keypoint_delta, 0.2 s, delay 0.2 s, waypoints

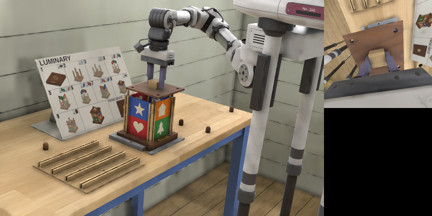R 10 447 1526, 0 100 0, -79 0 61, 39. Base. Camera 1509, 2 33 94, 100 -7 0

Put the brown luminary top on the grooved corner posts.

R483511518492499507508499495 B500500500
